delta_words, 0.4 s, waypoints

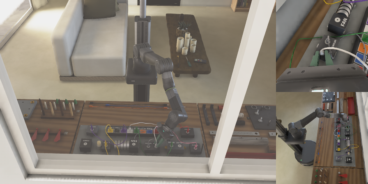R 130 1357 1157, -48 84 -26, -47 0 88, 19. Base. Camera 1422, 0 63 78, 100 0 0

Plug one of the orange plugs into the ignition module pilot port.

R right 23 up 91 away 16 tipaway 2 ccw 8 tipright 3 B500500500
